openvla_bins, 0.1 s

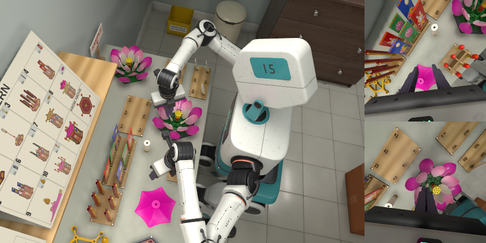R -57 -36 1338, -1 45 89, 94 -30 17, 2. L -90 194 1166, -35 39 85, 78 -37 50, 46. Base. Camera 1265, 12 -48 -87

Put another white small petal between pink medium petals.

128 130 131 128 128 128 0 128 128 128 128 128 128 92 128 128 128
